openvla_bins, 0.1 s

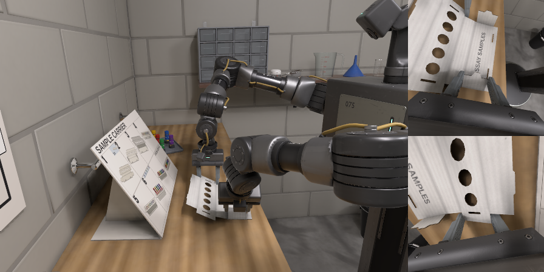R 17 168 993, 3 95 31, -100 2 5, 53. L 99 211 801, 5 60 80, 100 -1 -6, 53. Camera 483, -3 -95 -31

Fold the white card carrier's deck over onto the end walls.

128 128 128 128 128 128 110 128 128 128 127 128 128 157
